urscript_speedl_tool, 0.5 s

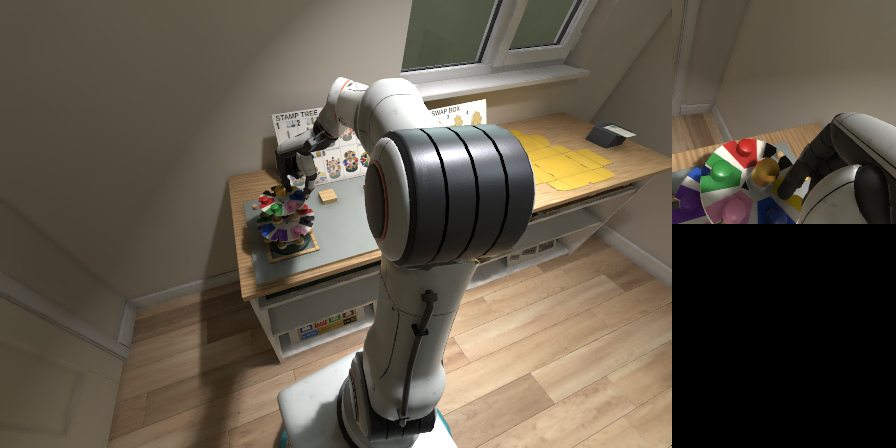R -113 469 588, -6 99 -9, -84 0 54, 22, tips 21 36 177, 21 97 178, 9 61 104, -14 58 93, -31 57 83. Camera 688, 0 72 69, 100 0 0

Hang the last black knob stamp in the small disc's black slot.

speedl(in_tool([-0.074, -0.056, -0.013, 0.00, 0.00, 0.00]), a=5)
rq_move(216)
set_thumb([0.000, 0.000, 0.000])
set_index([0.000, 0.000, 0.000])
set_middle([0.000, 0.000, 0.000])
set_ring([0.000, 0.000, 0.000])
set_little([0.000, -0.001, 0.002])
